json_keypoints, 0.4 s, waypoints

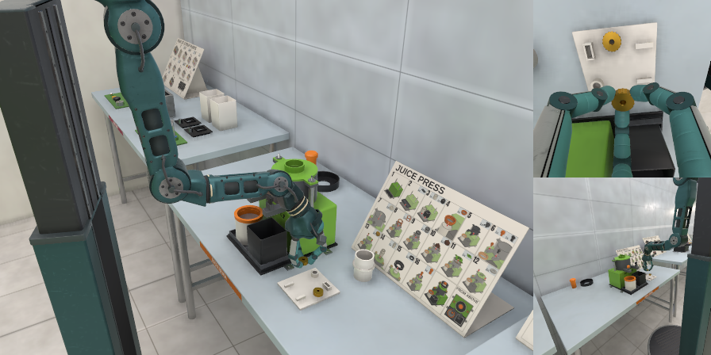R 425 36 93, 0 0 -100, -97 24 0, 20, tips 0 -18 152, 17 10 152, -16 9 152. Base. Camera 221 -926 860, 10 88 -46, 99 -13 -2
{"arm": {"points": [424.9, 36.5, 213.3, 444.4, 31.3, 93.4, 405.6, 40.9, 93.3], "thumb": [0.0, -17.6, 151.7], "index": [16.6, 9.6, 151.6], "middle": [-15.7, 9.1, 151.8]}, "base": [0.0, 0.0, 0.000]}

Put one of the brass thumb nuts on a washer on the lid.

{"arm": {"points": [427.4, 83.2, 316.3, 439.9, 82.0, 196.3, 415.1, 84.8, 196.3], "thumb": [0.0, -3.5, 144.7], "index": [-1.3, -0.4, 141.6], "middle": [3.2, -1.9, 140.8]}, "base": [-0.1, 0.0, 0.000]}
